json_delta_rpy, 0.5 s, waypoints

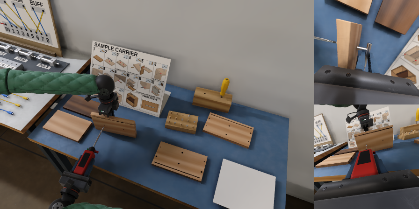R 476 221 51, 99 12 0, 12 -99 0, 42. L 708 232 62, -3 -1 -100, 99 12 -3, 11. Base. Camera 181 -216 931, 60 24 -76, 37 -93 0

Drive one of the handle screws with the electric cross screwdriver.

{"right": {"position": {"x": 7.5, "y": 1.0, "z": 1.9}, "rotation": {"roll": -0.3, "pitch": -0.3, "yaw": 0.0}, "grip": 0.29}, "left": {"position": {"x": 0.1, "y": 0.0, "z": 0.1}, "rotation": {"roll": -0.1, "pitch": 0.0, "yaw": 0.0}, "grip": 0.00}}
